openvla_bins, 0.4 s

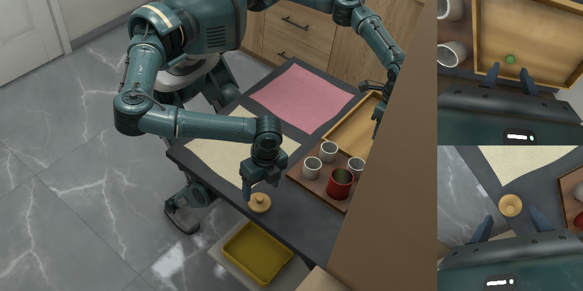R 108 112 1157, -1 67 74, 85 -38 36, 76. L 459 -38 1278, 0 68 74, 68 -54 49, 44. Base. Camera 1001, 0 -67 -74

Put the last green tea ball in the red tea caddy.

128 128 128 128 128 128 176 128 131 132 128 128 128 103 128 128 128
